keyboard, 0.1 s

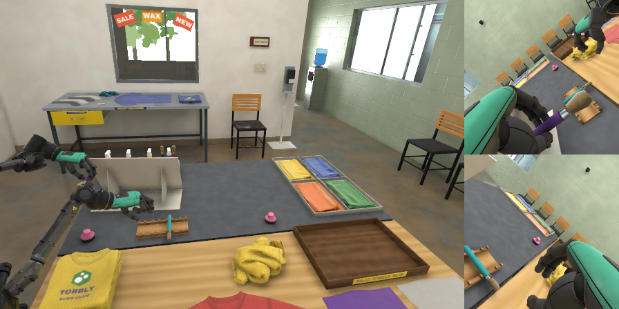R -301 610 804, 37 91 18, 76 -41 51, 34, tips 15 23 124, 23 72 125, 6 71 125, -10 40 66, -21 39 60. L -567 560 963, 36 93 5, -92 37 -12, 10, tips 15 -36 124, 24 -60 125, 6 -61 125, -10 -43 56, -22 -41 51. Base. Camera 806, 2 41 91, 100 -4 0

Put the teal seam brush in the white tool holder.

R> d4 f7 w13 i1 e2 j2 L> a1 r1 x10
